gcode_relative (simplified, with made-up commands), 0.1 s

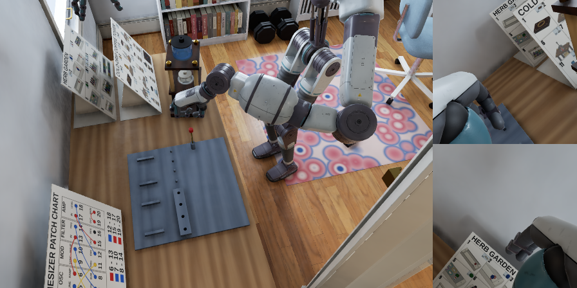R 817 -219 462, 0 0 -100, 100 0 0, 119, tips 21 -14 152, 30 130 154, 6 130 155. L 638 189 200, 3 -2 -100, -91 42 -3, 15, tips 24 -34 134, 26 -83 135, 9 -54 93. Base. Camera 881 1011 1162, -24 -55 -80, -91 41 -1

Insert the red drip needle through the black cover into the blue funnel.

T2 G91 G1 X0.8 Y3.3 Z-6.1 A0.0 B0.0 C0.0 S14.9
